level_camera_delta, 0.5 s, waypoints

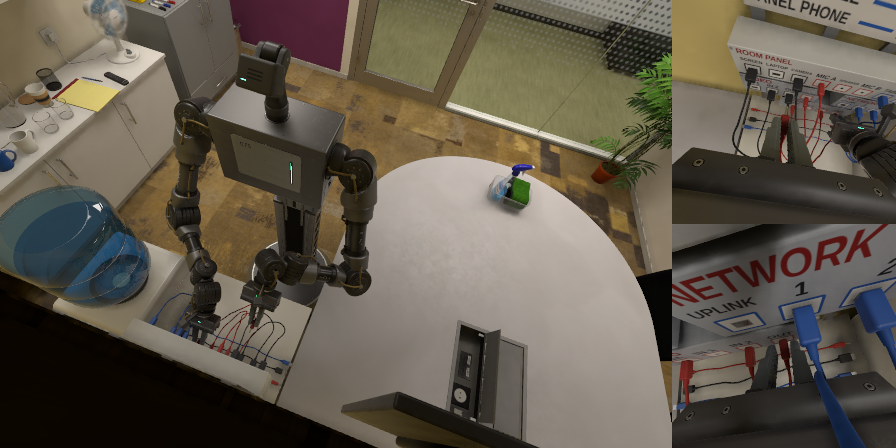R -358 1221 229, -21 78 -59, -94 0 34, 19. L -146 1026 255, -22 77 -60, -93 1 36, 11. Base. Camera 2128, 9 85 52, 99 -11 0

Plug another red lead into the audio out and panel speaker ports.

R505484514500499500502 L500500501500500500489 B500500500
